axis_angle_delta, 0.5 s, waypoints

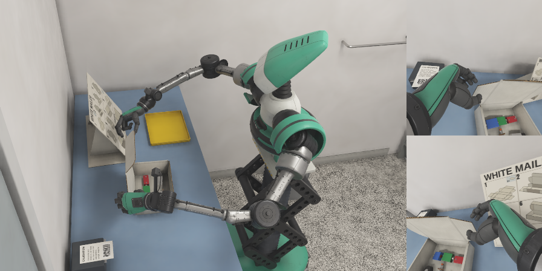R 629 -183 1043, 17 80 -57, 98 -20 1, 32, tips 15 24 124, 23 71 125, 6 72 125, -10 40 66, -21 39 59. L 651 170 1041, 6 -82 -57, -100 -8 0, 32, tips 16 -25 124, 21 -71 125, 4 -73 125, -13 -71 122, -27 -73 109. Base. Camera 659 1248 2150, -20 -76 -62, -97 23 3

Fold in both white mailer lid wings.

right position: 0.4 1.9 -0.4; rotation: -0.46 -0.29 -0.84 0.2; gripper: 1.2; thumb: 0.0 0.9 0.0; index: 0.0 -1.1 0.0; middle: 0.0 -1.2 0.1; ring: 0.0 -0.1 0.0; little: 0.0 0.1 0.1
left position: 0.1 -1.9 -0.4; rotation: 0.54 0.80 0.27 0.1; gripper: 1.3; thumb: -0.1 -1.0 0.0; index: 0.0 1.1 -0.1; middle: 0.0 1.2 0.0; ring: 0.0 1.0 0.0; little: 0.0 1.1 0.0
base: 0.0 0.0 0.0
